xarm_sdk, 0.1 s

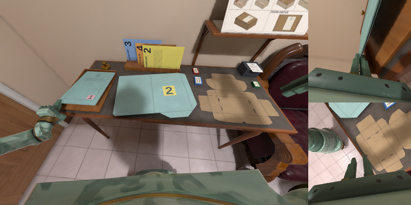R 377 -500 294, 13 23 -97, 87 -50 0, 19. L 540 544 73, 99 10 -11, -11 0 -99, 4. Base. Head -3 54. Camera 151 -4 573, 58 -3 -81, -5 -100 0
right.set_servo_cartesian([377.3, -500.0, 294.1, 179.8, -15.2, 60.1])
right.set_gripper_position(146)
left.set_servo_cartesian([539.7, 543.5, 73.2, -96.3, 0.7, -84.4])
left.set_gripper_position(31)
base.move(0.0, 0.0, 0.0)
head.move(-2.9, 54.4)

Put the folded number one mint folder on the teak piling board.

right.set_servo_cartesian([377.3, -500.2, 294.0, 179.8, -15.2, 60.1])
left.set_servo_cartesian([544.2, 546.3, 68.7, -96.1, 0.5, -84.4])
left.set_gripper_position(0)
base.move(-0.1, -0.1, 0.0)
head.move(-3.1, 54.3)
